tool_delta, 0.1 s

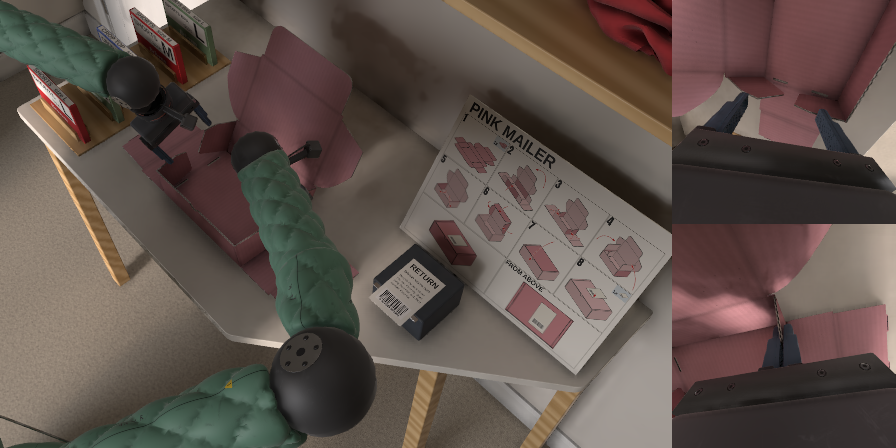R -78 1121 813, 25 94 23, 68 0 -73, 2. L -296 1078 941, 24 94 22, -69 33 -64, 95. Base. Camera 1185, 0 82 57, 100 0 0

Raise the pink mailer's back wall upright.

R489500499500519500498 L500502511485500499501 B500500500
